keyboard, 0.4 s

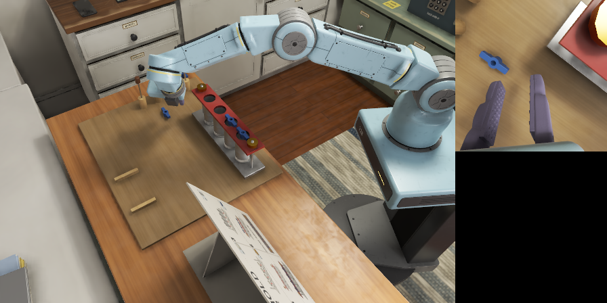R -159 742 830, 6 92 40, 98 1 -17, 29. Camera 1703, -1 76 65, 100 2 0

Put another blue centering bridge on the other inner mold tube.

> a36 f21 w29 i4 q26
